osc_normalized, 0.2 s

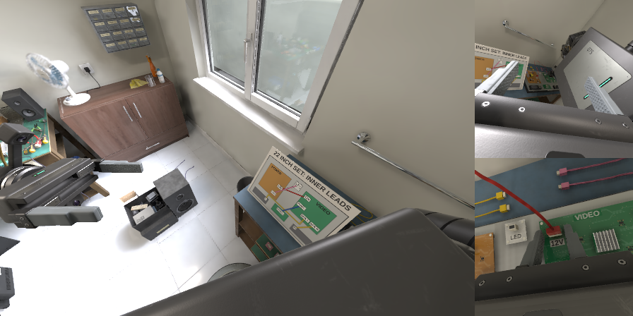R -124 -673 67, 25 -63 -73, -93 -36 -1, 34. L 310 129 585, -26 -96 -7, -90 21 38, 110. Base. Head -17 50. Camera 124 -23 817, 61 -19 -77, -30 -96 0

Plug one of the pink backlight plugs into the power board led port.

[-0.017, 0.043, 0.052, 0.000, 0.000, 0.000, 0.38, 0.000, 0.000, 0.000, 0.000, 0.000, 0.000, -1.00, 0.000, 0.000, 0.000, 0.000, 0.000]
